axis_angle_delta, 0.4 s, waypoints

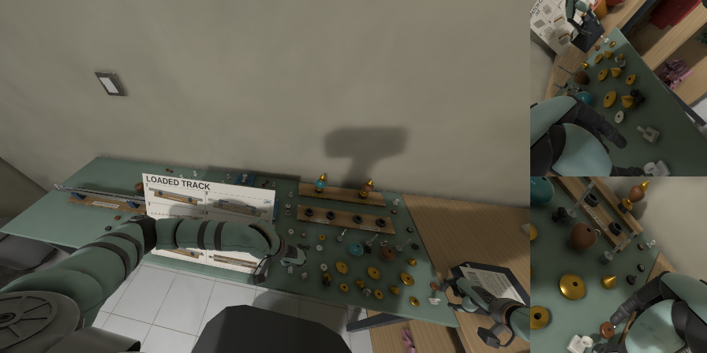R 312 -445 64, 0 0 -100, 100 6 0, 14, tips 13 21 105, 13 58 105, 5 36 62. L 312 -22 66, 5 0 -100, -20 98 -1, 14, tips 13 -21 105, 13 -58 105, 5 -37 63. Base. Head 11 41. Camera 113 15 646, 69 15 -71, 20 -98 -2

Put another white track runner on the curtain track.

right position: 0.0 0.0 -0.4; rotation: 0.08 0.09 0.99 0.3; gripper: 1.2; thumb: 0.0 0.2 0.0; index: 0.0 -0.2 0.0; middle: 0.0 0.0 0.0
left position: 0.0 0.0 -0.4; rotation: 0.58 -0.59 -0.57 0.3; gripper: 1.3; thumb: 0.0 -0.1 0.0; index: 0.0 0.1 0.0; middle: 0.0 0.1 0.0
head: -0.1 0.0
